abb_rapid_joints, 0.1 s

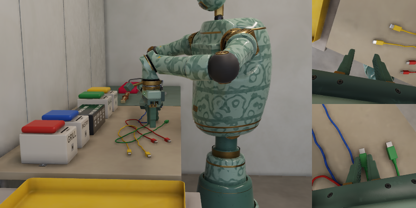R joints 78 58 -115 123 -148 112 161, 260 -342 24, -29 -40 -87, -81 58 0, 15. L joints 75 59 -78 121 114 -110 96, 395 259 145, 1 0 -100, -1 -100 0, 42. Torso joints 383. Base. Camera 631 1486 443, -20 -96 -18, -98 20 0
T_ROB_R: MoveAbsJ [78.2,58.1,-114.8,122.5,-148.0,112.1,160.9], vmax, fine, tool0;
T_ROB_R: g_MoveTo 14.5;
T_ROB_L: MoveAbsJ [74.8,59.3,-77.7,120.8,113.9,-110.2,95.5], vmax, fine, tool0;
T_ROB_L: g_MoveTo 41.9;
Set_torso [382.5];
Set_base [0.0,0.0,0.0];

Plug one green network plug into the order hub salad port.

T_ROB_R: MoveAbsJ [82.6,58.4,-115.9,124.9,-148.5,115.1,155.9], vmax, fine, tool0;
T_ROB_R: g_MoveTo 0.0;
